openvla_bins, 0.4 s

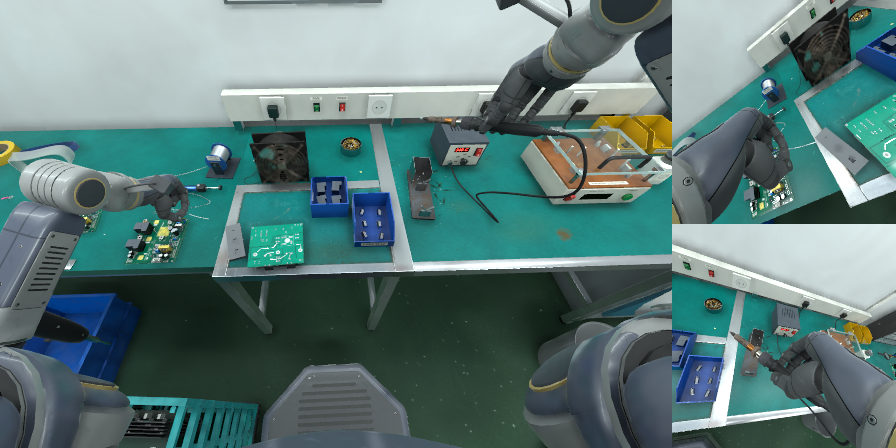R 265 -169 450, -18 60 78, 39 -68 62, 8, tips 23 39 123, 21 67 126, 3 59 126, -11 54 121, -28 56 109. L -345 -25 597, 9 58 81, 5 81 -58, 0, tips 18 -40 107, 19 -50 108, 7 -45 64, -10 -42 57, -22 -41 52. Base. Head -2 54. Camera 605, 0 -58 -81

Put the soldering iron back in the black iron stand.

175 133 144 118 130 173 0 127 128 128 128 128 128 128 128 128 128 129 128 128 128 128 128 128 128 128 128 128 1 128 128 128 128 128 128 128 128 128 128 128 128 128 128 128 128 128 128 128 128
